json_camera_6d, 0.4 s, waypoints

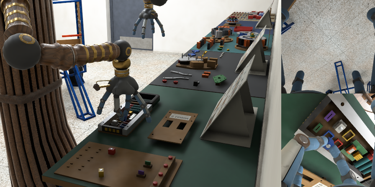R -73 93 1375, 1 94 35, 38 -33 87, 10, tips 0 -14 178, 117 0 177, 0 15 179, -115 0 177. L 56 -428 2312, 1 94 35, -35 33 -88, 195, tips 0 110 179, 110 0 179, 0 -110 179, -110 0 179. Base. Camera 619, -1 -94 -35
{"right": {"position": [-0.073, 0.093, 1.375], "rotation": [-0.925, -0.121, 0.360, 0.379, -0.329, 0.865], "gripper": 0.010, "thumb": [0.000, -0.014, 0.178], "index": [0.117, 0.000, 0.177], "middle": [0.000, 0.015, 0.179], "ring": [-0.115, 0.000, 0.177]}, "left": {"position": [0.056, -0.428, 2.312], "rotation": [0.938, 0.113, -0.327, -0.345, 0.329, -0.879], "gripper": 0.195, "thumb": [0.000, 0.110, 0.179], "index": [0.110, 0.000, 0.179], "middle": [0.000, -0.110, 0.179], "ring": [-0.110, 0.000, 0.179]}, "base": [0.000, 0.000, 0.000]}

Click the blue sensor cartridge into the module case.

{"right": {"position": [-0.073, 0.107, 1.379], "rotation": [-0.922, -0.132, 0.364, 0.387, -0.331, 0.861], "gripper": 0.000, "thumb": [0.000, 0.000, 0.169], "index": [0.117, 0.000, 0.177], "middle": [0.000, -0.008, 0.164], "ring": [-0.116, 0.000, 0.177]}, "left": {"position": [0.056, -0.428, 2.312], "rotation": [0.939, 0.112, -0.326, -0.345, 0.330, -0.879], "gripper": 0.195, "thumb": [0.000, 0.110, 0.179], "index": [0.110, 0.000, 0.179], "middle": [0.000, -0.110, 0.179], "ring": [-0.110, 0.000, 0.179]}, "base": [0.000, 0.000, 0.000]}
